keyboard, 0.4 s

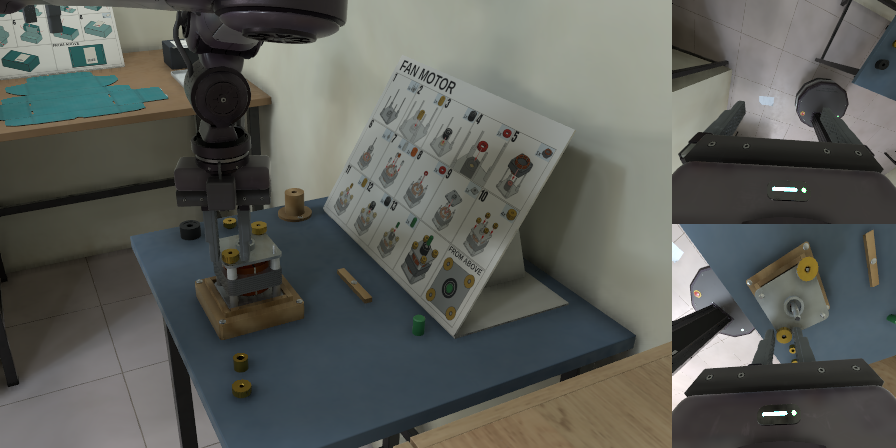R -135 433 770, 0 100 0, 100 0 5, 27. L -515 237 1242, 0 100 0, 66 0 -76, 110. Base. Camera 546, 0 46 89, 100 0 0

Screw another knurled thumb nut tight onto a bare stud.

R> q47
